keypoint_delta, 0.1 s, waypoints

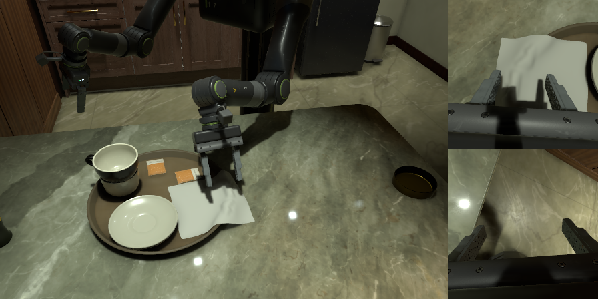R -481 566 982, -29 95 8, -59 -25 77, 110. L 0 580 620, 17 82 -55, -96 0 -29, 64. Camera 648, 0 62 78, 100 0 0

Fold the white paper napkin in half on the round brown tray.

R500500500 L514499504503500499502499502
